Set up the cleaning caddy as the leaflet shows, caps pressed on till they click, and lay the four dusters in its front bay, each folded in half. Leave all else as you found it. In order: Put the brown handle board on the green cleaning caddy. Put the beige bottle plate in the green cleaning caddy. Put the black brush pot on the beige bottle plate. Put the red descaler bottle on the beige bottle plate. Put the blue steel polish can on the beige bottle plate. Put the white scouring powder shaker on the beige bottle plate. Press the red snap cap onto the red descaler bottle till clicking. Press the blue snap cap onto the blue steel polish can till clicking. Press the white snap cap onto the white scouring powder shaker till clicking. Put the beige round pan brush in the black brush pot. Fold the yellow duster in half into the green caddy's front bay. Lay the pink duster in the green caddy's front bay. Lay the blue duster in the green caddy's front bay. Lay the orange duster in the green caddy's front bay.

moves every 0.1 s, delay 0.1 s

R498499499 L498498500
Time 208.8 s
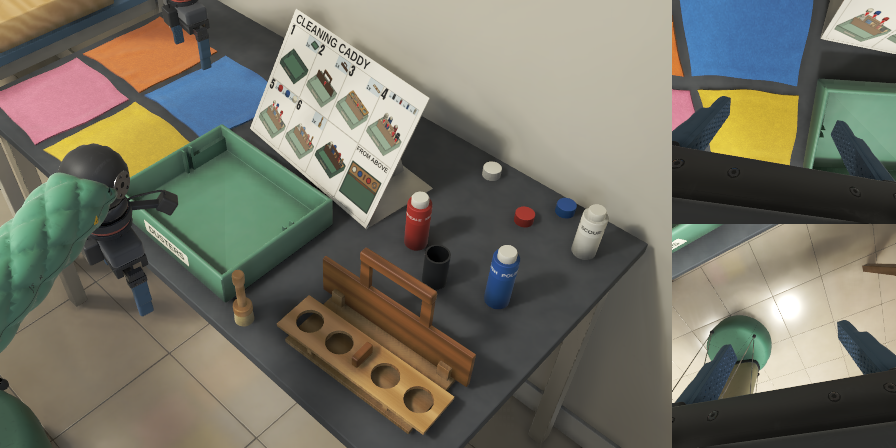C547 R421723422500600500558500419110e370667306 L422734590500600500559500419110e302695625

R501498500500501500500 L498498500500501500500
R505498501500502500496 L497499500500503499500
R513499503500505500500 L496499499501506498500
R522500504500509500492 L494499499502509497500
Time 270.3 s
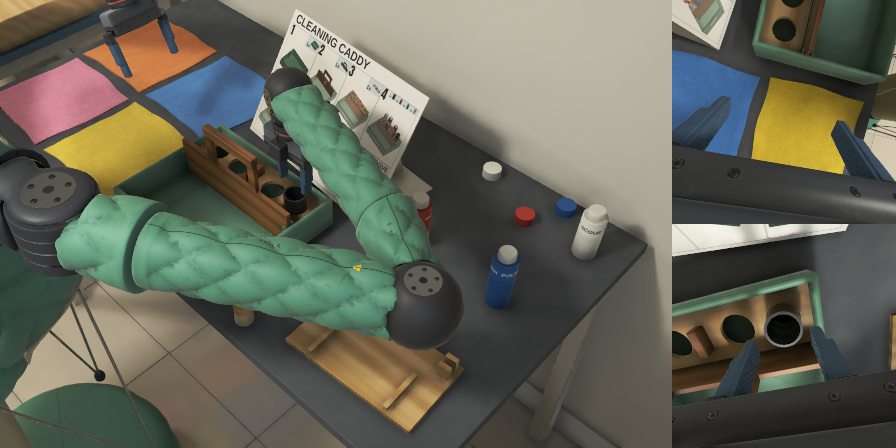C547 R479757512500600500570500429056e525703395 L402733580529592472431500427110e269712630

R498495500
R498490500500499500503
R499481500
R501475499500500500505
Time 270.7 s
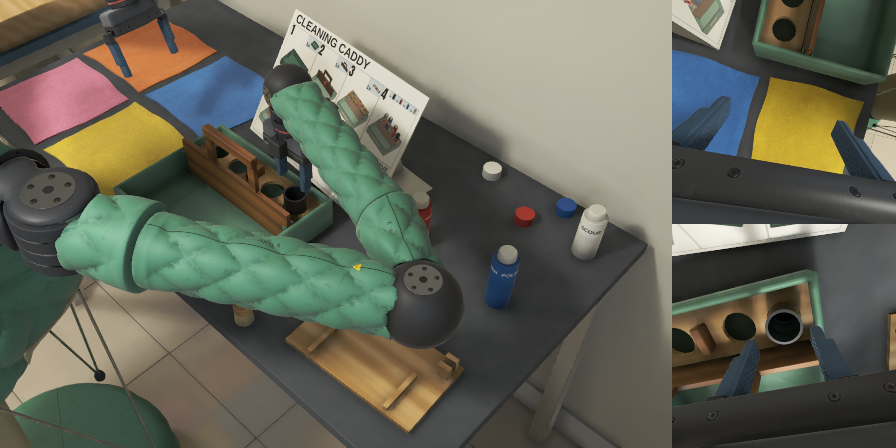C547 R479754513500600500571500430059e525703396 L402733580529592472431500427110e269712630

R511472497500500500500
R523475494
R534484492
R541493490500500500503
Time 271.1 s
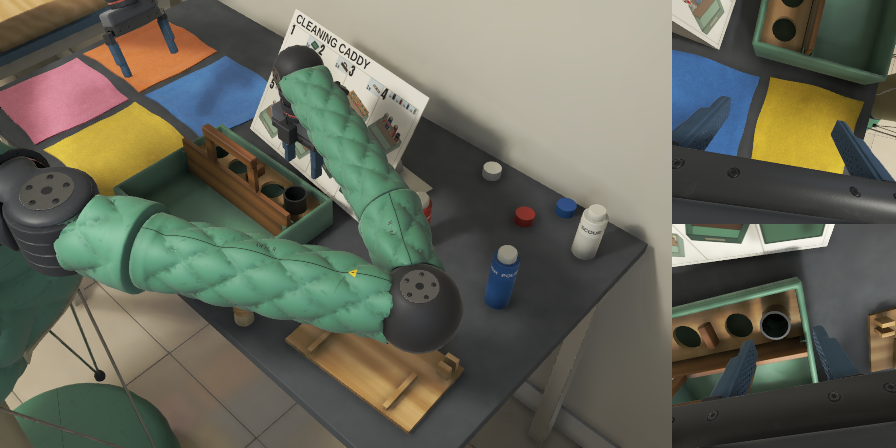C547 R486744511500600500571500430061e524701393 L402733580529592472431500427110e269712630

R544498490
R544499491
R544499491
R545498490500500499503
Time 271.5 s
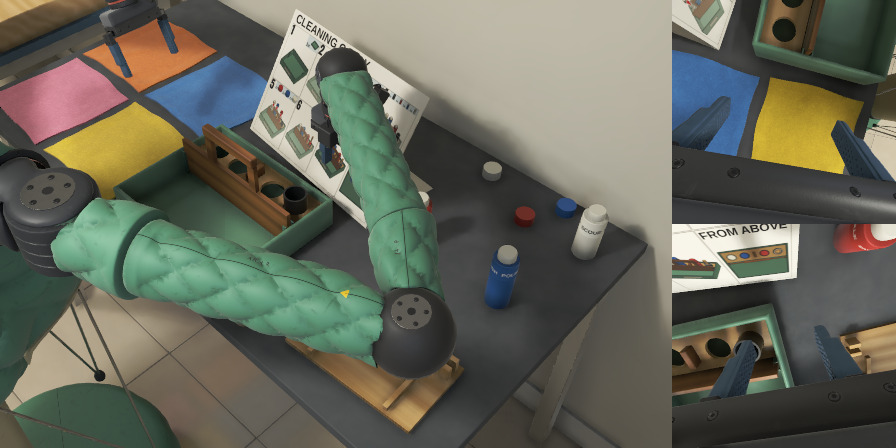C547 R506744507499600500571500430064e520702382 L402733580529592472431500427110e269712630

R544498490
R545498490
R545498490
R544500491
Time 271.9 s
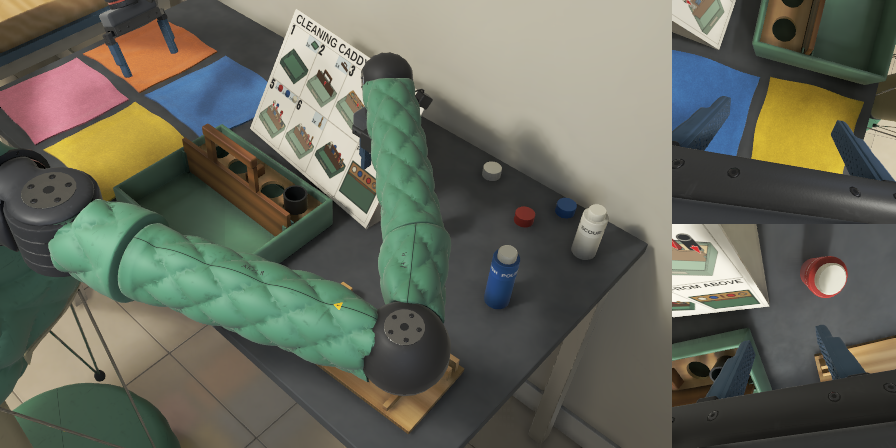C547 R525744503500600500571500430067e518702377 L402733580529592472431500427110e269712630

R540509492
R532520493
R520532495
R508538497
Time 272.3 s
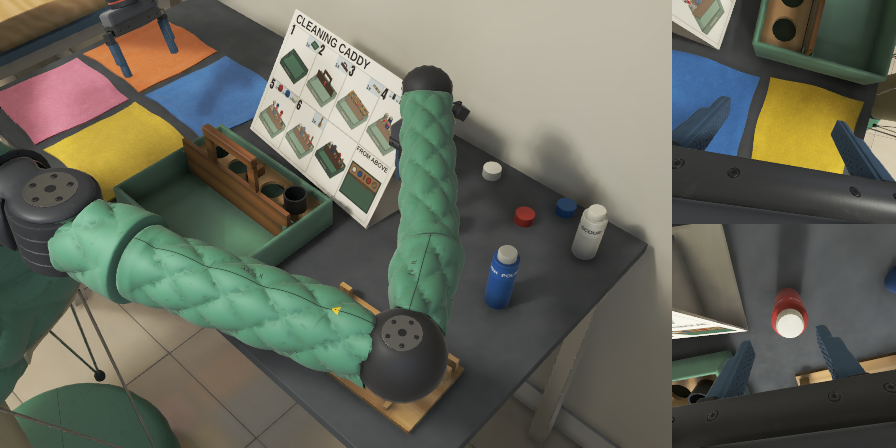C547 R539752500500600500571500430067e517703375 L402733580529592472431500427110e269712630

R500536499
R498528499
R498519500
R499511500
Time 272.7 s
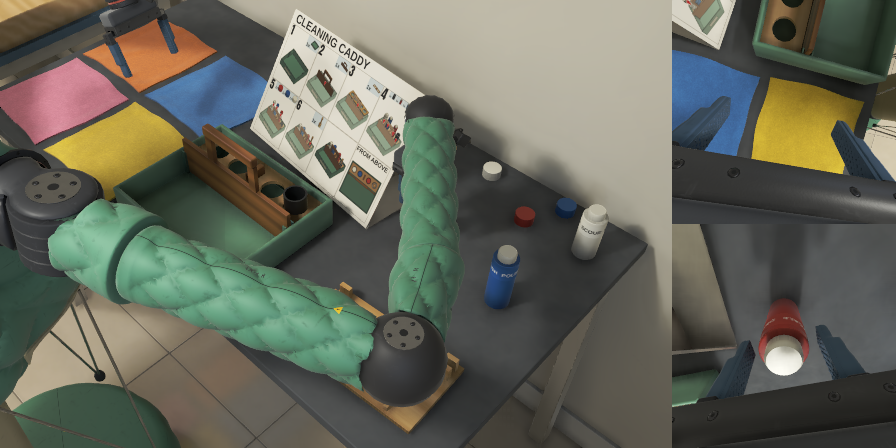C547 R539764500500600500571500430067e517703375 L402733580529592472431500427110e268712630

hold
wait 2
R498498500500500500460
R498498500500500500460
R499498499500500500460
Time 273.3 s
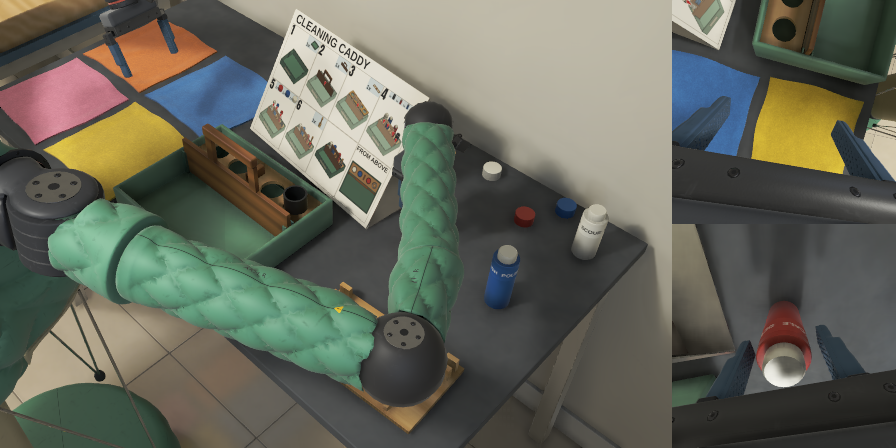C547 R539766500500600500571500430067e517704375 L402733580529592472431500427110e268712630

R499498499
R499499500500500500460
R498499500500500500490
R498499500500500500490
R498499500500500500490
hold
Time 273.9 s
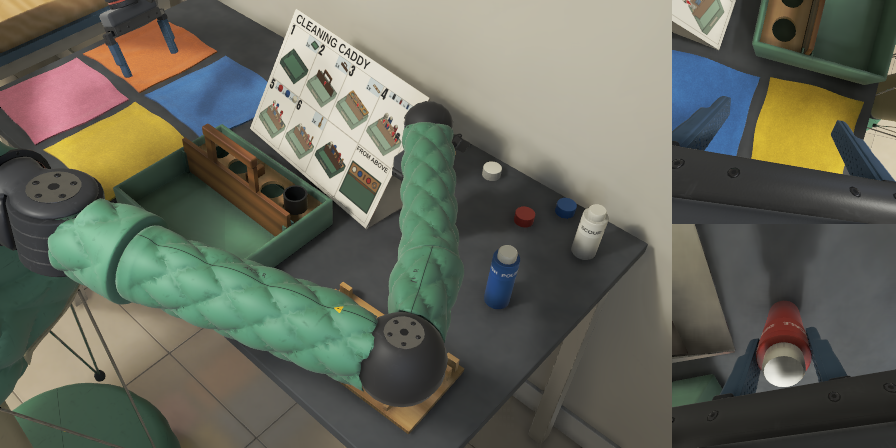C547 R539766500500600500571500430048e517704375 L402733580529592472431500427110e269712630

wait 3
R498495499
R498490499
R497481497
R495472496
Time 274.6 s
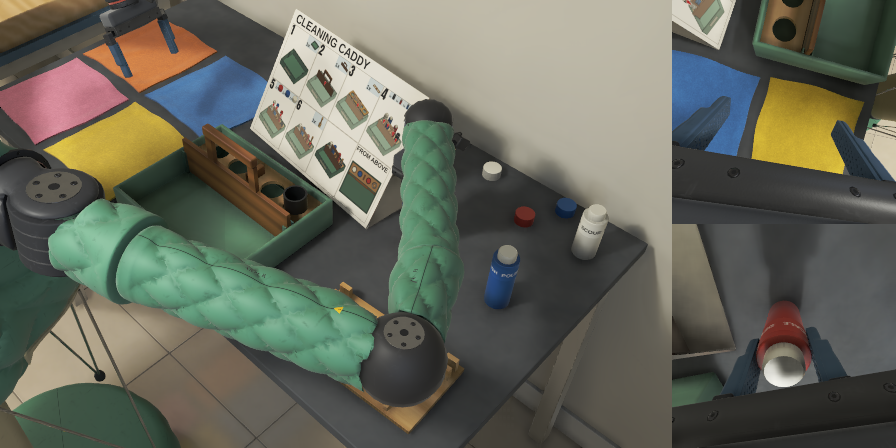C547 R539764500500600500571500430048e517704375 L402733580529592472431500427110e269712630

R494462495
R493456495
R488454496
R482456497
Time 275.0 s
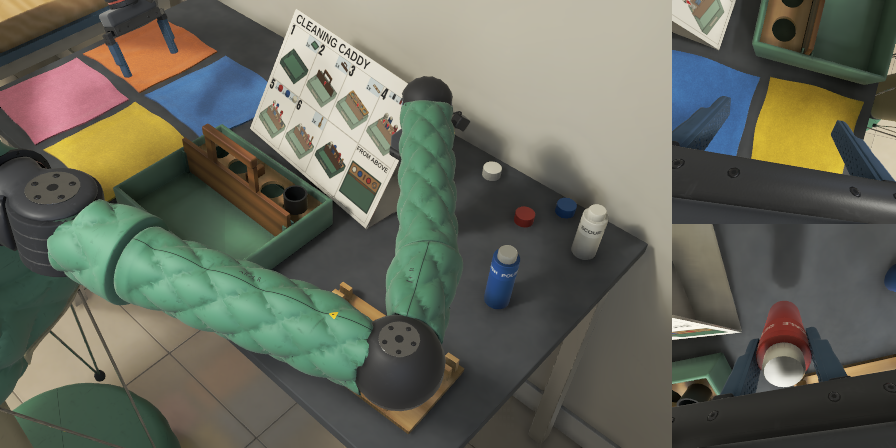C547 R537749498500600500571500430048e516702373 L402733580529592472431500427110e268712630

R471466501
R461477504
R454487507
R453494508
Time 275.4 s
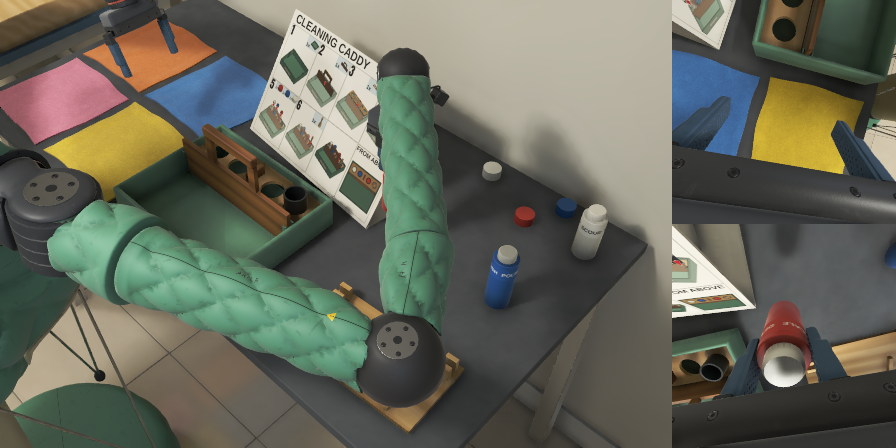C547 R522737499500600500571499430048e517701374 L402733580529592472431500427110e268712630

R452497509
R451497510
R453498510
R453498511
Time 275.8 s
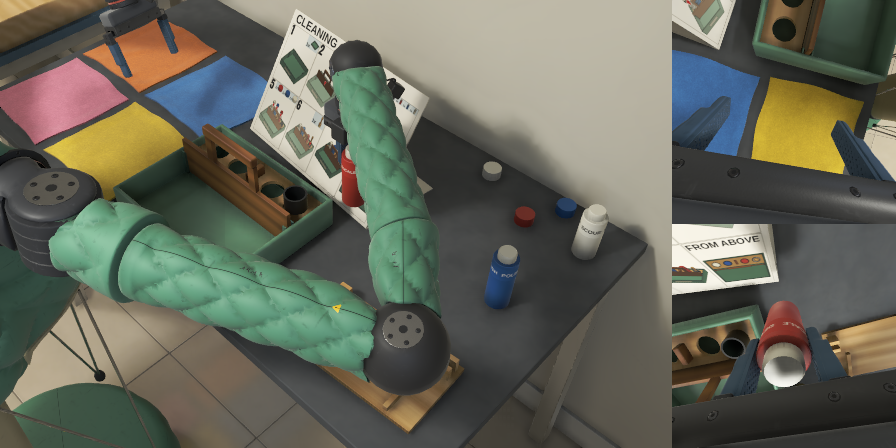C547 R505737502500600500571499430048e519702378 L402733580529592472431500427110e269712630

R454498514e512499529 Le503502501
R455498518
R456498522
R458500525
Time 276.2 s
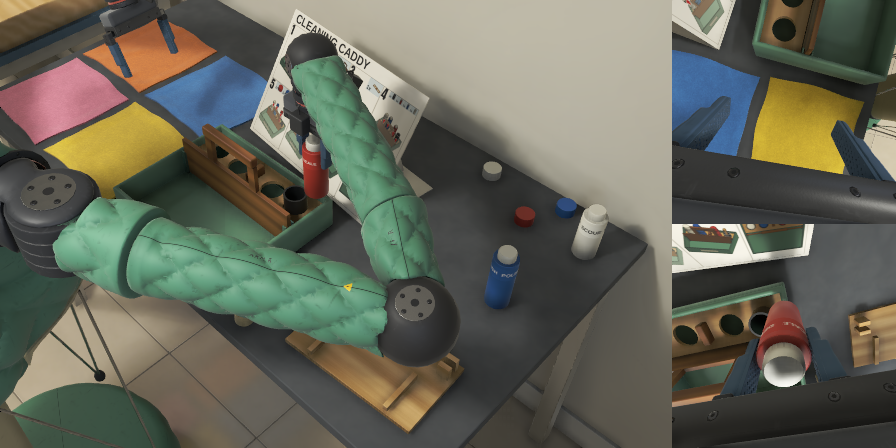C547 R487737509500600500571500430048e523701388 L402733580529592472431500427110e269712630

R460500527
R462501528
R466507526
R472514522
